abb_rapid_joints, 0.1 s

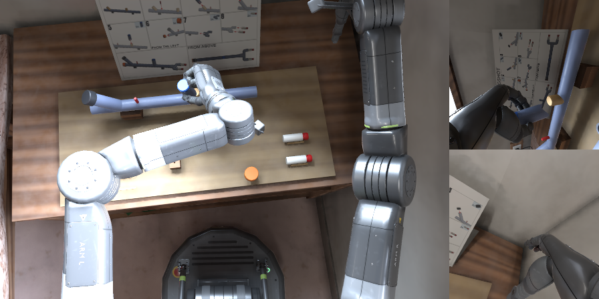R joints 90 17 -40 37 36 -76 15, 741 -275 275, 5 -1 -100, 99 -11 5, 96, tips 15 -12 123, 21 106 124, 4 106 125, -13 107 122, -28 104 102. L joints 92 8 -93 80 32 -101 42, 599 77 189, 15 72 -68, -98 17 -4, 26, tips 15 -25 124, 24 -66 125, 6 -66 125, -10 -43 56, -22 -42 51. Torso joints 277. Base. Camera 267 -2 1019, 21 -1 -98, -2 -100 1
T_ROB_R: MoveAbsJ [90.0,17.0,-40.4,37.5,36.0,-75.8,14.8], vmax, fine, tool0;
T_ROB_R: g_MoveTo 96.0;
T_ROB_R: Set_thumb [15.0,-12.1,123.0];
T_ROB_R: Set_index [21.1,105.7,124.2];
T_ROB_R: Set_middle [4.0,106.3,125.3];
T_ROB_R: Set_ring [-12.5,106.7,121.6];
T_ROB_R: Set_little [-28.1,104.4,102.2];
T_ROB_L: MoveAbsJ [91.7,7.8,-92.8,79.7,32.0,-101.2,41.8], vmax, fine, tool0;
T_ROB_L: g_MoveTo 26.3;
T_ROB_L: Set_thumb [14.8,-24.8,124.1];
T_ROB_L: Set_index [23.5,-65.8,125.3];
T_ROB_L: Set_middle [6.2,-66.4,124.8];
T_ROB_L: Set_ring [-10.0,-43.1,56.1];
T_ROB_L: Set_little [-21.9,-41.6,50.7];
Set_torso [276.9];
Set_base [0.0,0.0,0.0];

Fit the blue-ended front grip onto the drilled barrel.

T_ROB_R: Set_thumb [14.9,-12.0,123.1];
T_ROB_R: Set_index [21.1,105.6,124.3];
T_ROB_R: Set_ring [-12.6,106.7,121.6];
T_ROB_L: MoveAbsJ [91.9,0.6,-97.1,69.5,29.8,-100.0,36.2], vmax, fine, tool0;
T_ROB_L: g_MoveTo 11.3;
T_ROB_L: Set_thumb [15.9,-37.3,121.1];
T_ROB_L: Set_index [22.6,-59.0,123.5];
T_ROB_L: Set_middle [6.0,-60.5,122.8];
T_ROB_L: Set_ring [-10.2,-43.3,56.1];
T_ROB_L: Set_little [-21.3,-41.2,51.3];
